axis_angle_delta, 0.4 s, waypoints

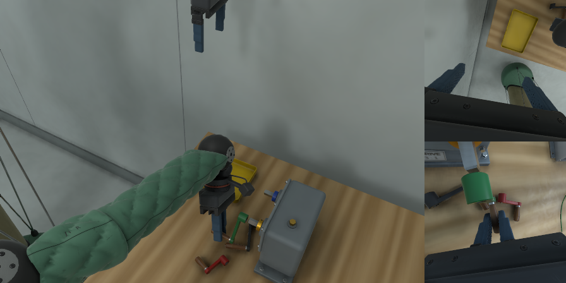R 750 199 43, 28 -47 -84, -6 -88 48, 14. L 573 513 386, 0 0 -100, 0 -100 0, 110. Camera 915 -226 821, -29 65 -71, 91 42 1

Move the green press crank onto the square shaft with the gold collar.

right position: 0.6 0.0 -0.1; gripper: 0.0
left position: 0.0 0.0 0.0; rotation: -0.78 0.21 -0.59 0.1
